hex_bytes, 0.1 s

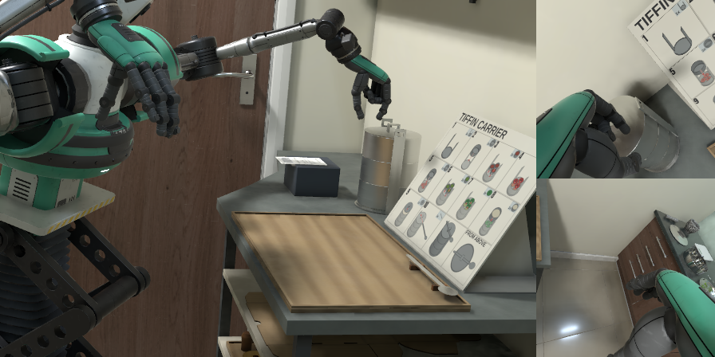R -164 223 1224, -1 100 1, 89 1 -46, 96, tips 15 -12 123, 21 106 124, 4 106 125, -13 107 122, -28 104 102. L 257 306 1995, 3 100 3, -99 3 -15, 16, tips 15 -25 124, 15 -68 126, 7 -44 74, -10 -40 66, -21 -39 60. Base. Camera 535, 2 23 97, 100 -8 0

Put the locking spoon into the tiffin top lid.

80080080080080080000080080080080080080080080080080080080080080080092E802862800800800DAD7F482780D7F4803819800800800800800800800800800800800800
